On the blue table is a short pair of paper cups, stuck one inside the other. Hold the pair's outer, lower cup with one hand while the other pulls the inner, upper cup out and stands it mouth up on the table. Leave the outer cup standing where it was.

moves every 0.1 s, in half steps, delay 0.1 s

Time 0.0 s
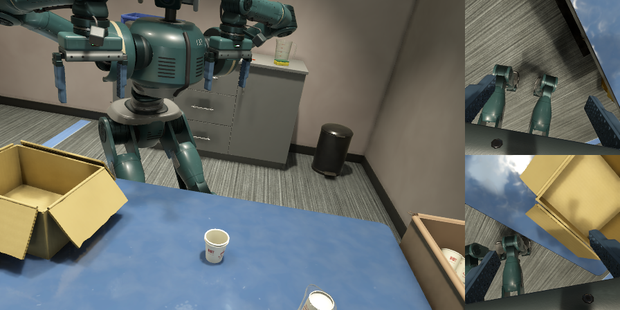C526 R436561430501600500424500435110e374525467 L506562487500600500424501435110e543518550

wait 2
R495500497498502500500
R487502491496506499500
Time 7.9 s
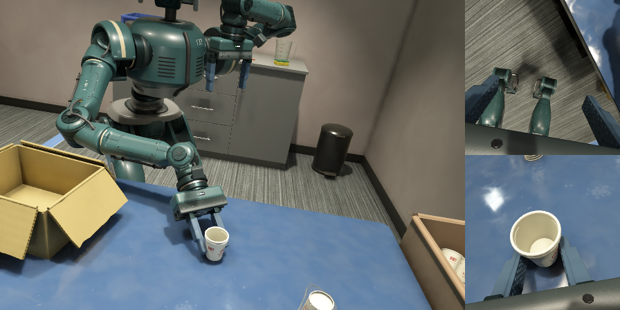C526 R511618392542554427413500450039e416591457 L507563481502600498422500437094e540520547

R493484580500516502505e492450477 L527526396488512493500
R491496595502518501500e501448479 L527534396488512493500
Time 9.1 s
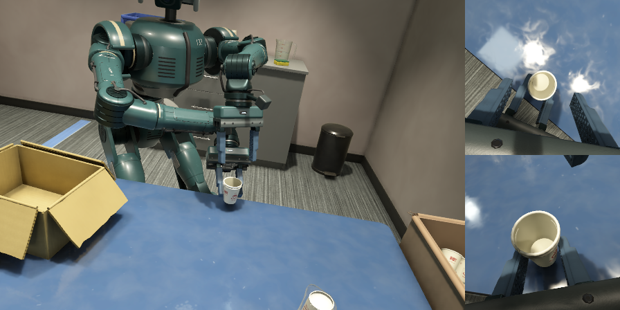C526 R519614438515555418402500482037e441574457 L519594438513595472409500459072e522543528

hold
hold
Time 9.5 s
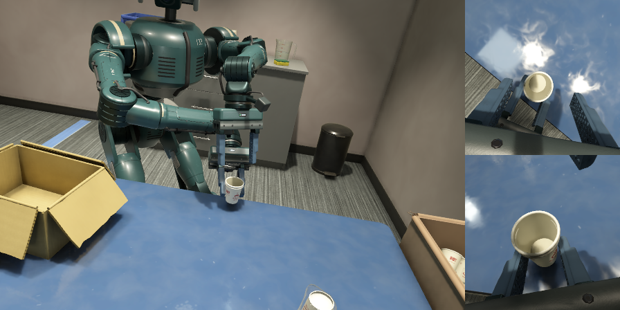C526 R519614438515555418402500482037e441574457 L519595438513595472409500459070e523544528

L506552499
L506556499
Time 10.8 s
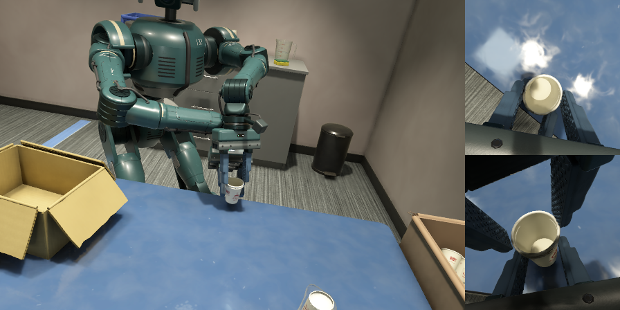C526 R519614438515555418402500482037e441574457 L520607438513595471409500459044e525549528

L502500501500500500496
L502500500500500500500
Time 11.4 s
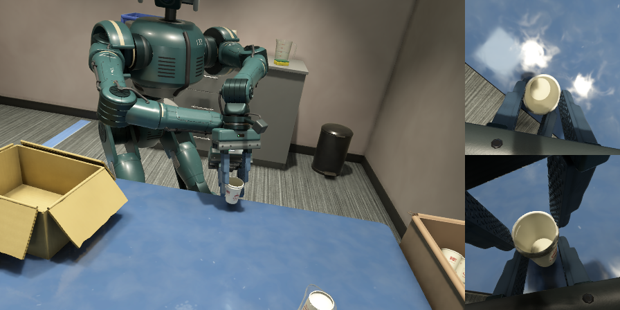C526 R519614438515555418402500482036e441574457 L520607438512595472409499459041e525549528

hold
R500500500500500500505 L500500500500500498495
hold
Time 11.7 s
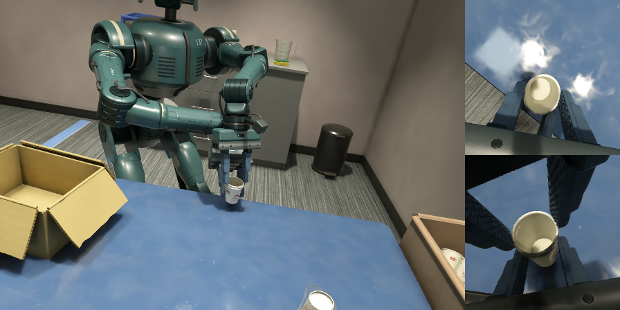C526 R519614438515555418402500482036e441574457 L520607438512595472409500459041e525549528

L500500500500500500500
hold
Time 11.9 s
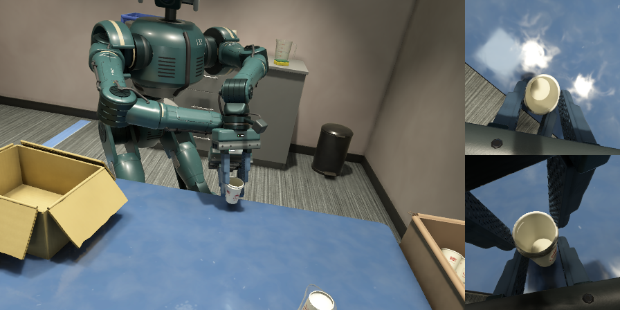C526 R519614438515555418402500482036e441574457 L520607438513595471409500459040e525549528

R500500500500500500505 L500498500
L500496500
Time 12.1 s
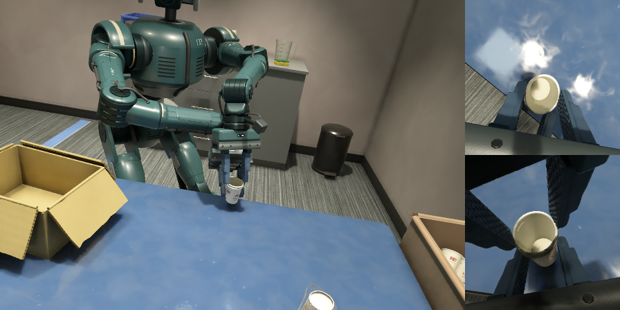C526 R519614438515555418402500482035e441574457 L520607438513595472409500459039e525549528

L500490500
L500484500
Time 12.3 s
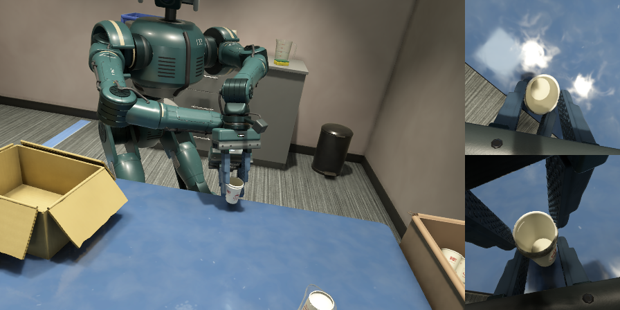C526 R519614438515554418402500482035e441574457 L520607438513595472409500459039e525549528

L500480500
L500480500
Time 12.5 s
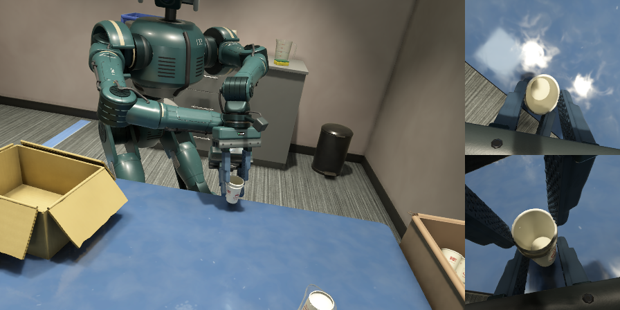C526 R519614438515554417402500482034e441574457 L520605438513595472409500459039e525548528

L500478500
L500478500
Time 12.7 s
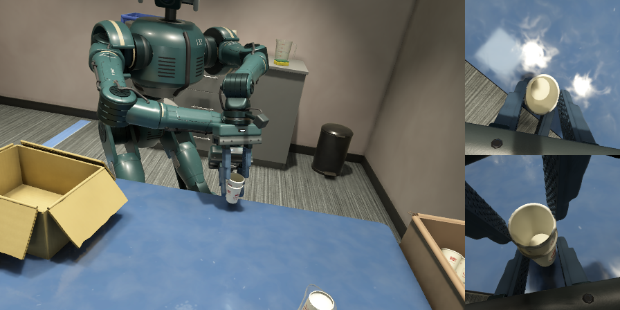C526 R519614438515554417402500482034e441574457 L520603438513595472409500459039e524547528

L500480500
L500482500
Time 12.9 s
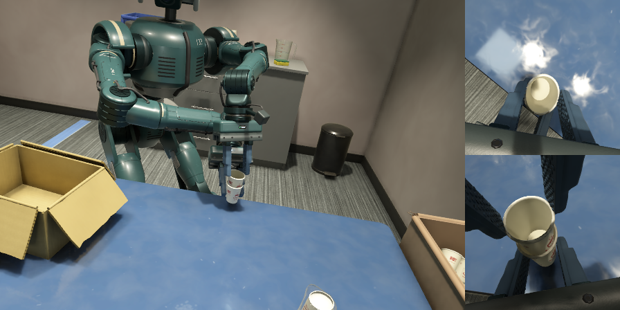C526 R519614438515554417402500482034e441574457 L520601438513595472409500459039e524546528

L500480500
L500478500
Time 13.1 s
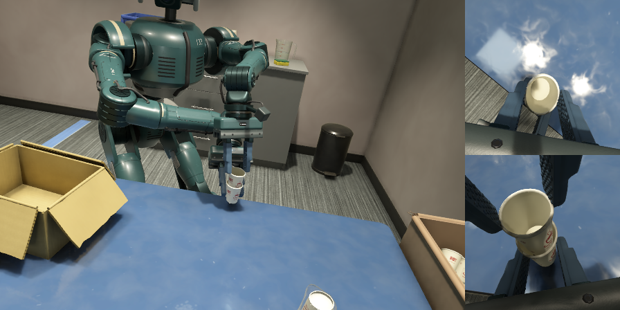C526 R519614438515554417402500482034e441574457 L520599438513595472409500459039e524545528

L500476500
L499474502
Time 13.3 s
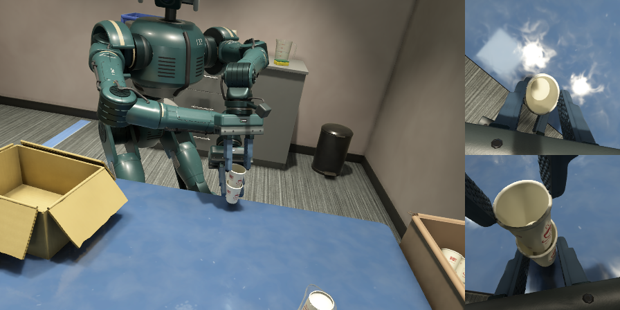C526 R519614438515555418402500482034e441574457 L520596438513595471409500459039e524544528

L499482502
L500492500
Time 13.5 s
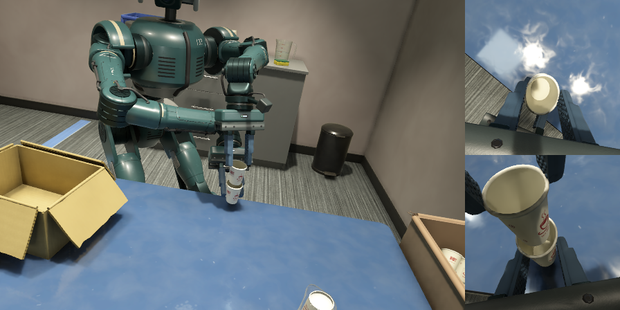C526 R519614438515555418402500482034e441574457 L520594439513595471409500459039e524543529

hold
hold
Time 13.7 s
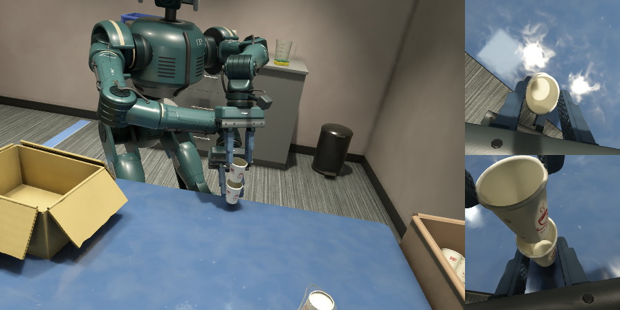C526 R519614438515555418402500482034e441574457 L520593438513595471409500459039e523543529

hold
R487500497500498500500e483486490
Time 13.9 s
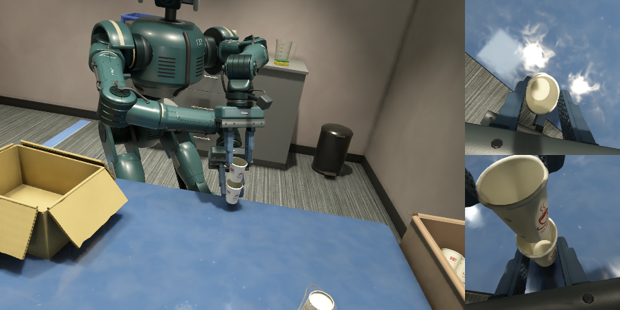C526 R519614438515555418402500482034e441574457 L520593438513595471409500459039e523543529

R467500494500494500500e468470481
R437500489500490500500e441450471
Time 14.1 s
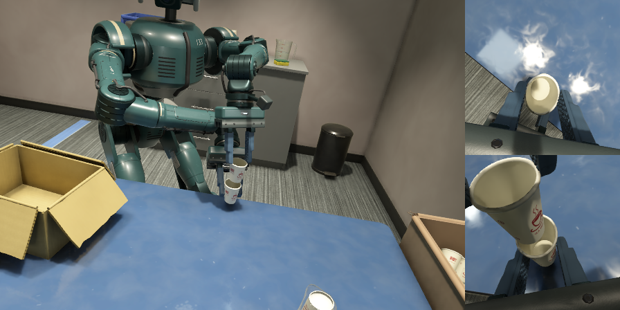C526 R516614438517554418402500480034e437571455 L520593438513595472409500459039e523543529

R414500487500488500500e418440469
R401502484502486500500e397454474 L500504500
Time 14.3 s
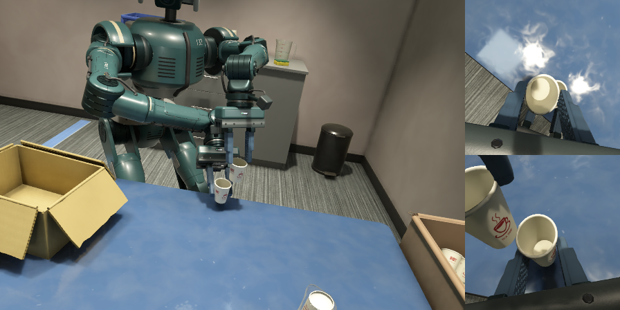C526 R507614436521554418403500475034e429565451 L520593439513595472409500459039e523543529

R400502480502486500500 L500510498
R409502467502486500500 L500522498
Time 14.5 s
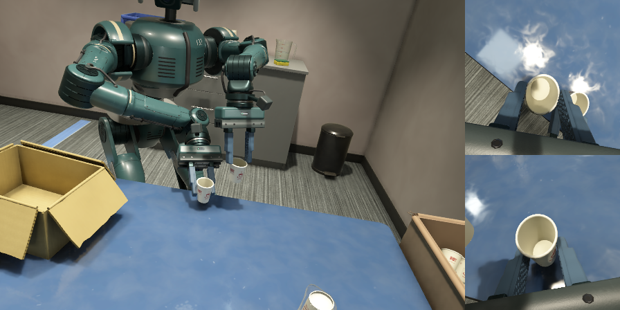C526 R498615434525554420404500471034e422563450 L520594439513595472409500459039e523543529

R424500451500486500500 L500530498
R468500432500486500500 L501534496
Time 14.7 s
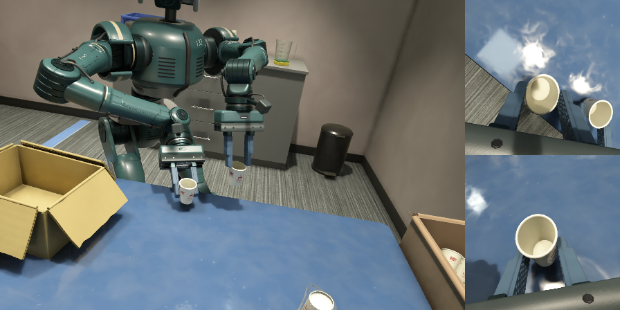C526 R487615429530554422407500464034e403560449 L520597438513595472409500459039e523545528

R516500416500486500500 L501534496
R548502412500486500500 L501536496
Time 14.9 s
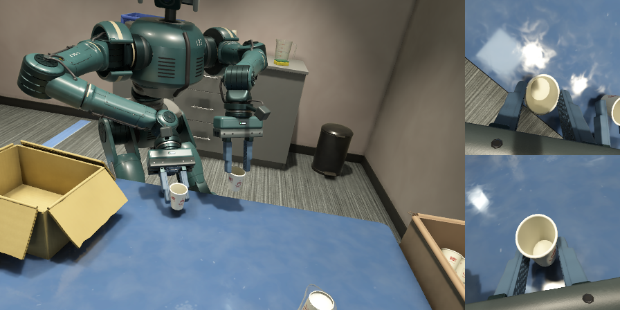C526 R488615420534555423409500460034e400560450 L520601438513595472409500459039e523547528

R561500415500484500500 L499536496
R568500419500484500500 L499534496
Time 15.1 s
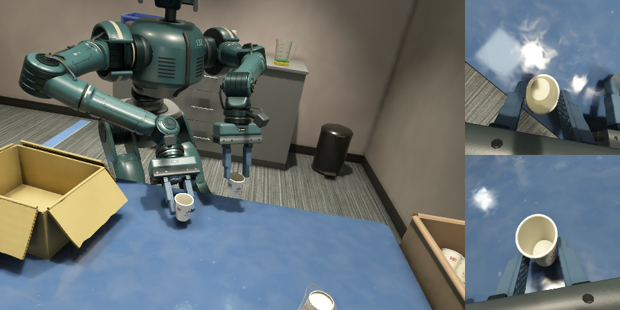C526 R495615410538555426411500454034e403559449 L520605437513595472409500459039e523549527

R569498421500486500500e557496496 L500532498
R567504421498488500500e567496497 L501532498
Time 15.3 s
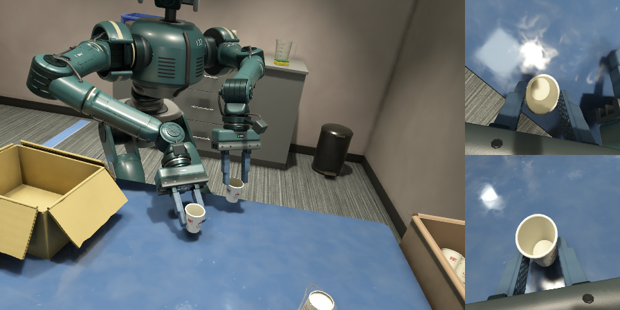C526 R502615402542555428413500450034e408559449 L520608437513595472409500459039e522551527

R562512427498492499500e570504501 L501534498
R542522452500496498500e550520502 L499526496
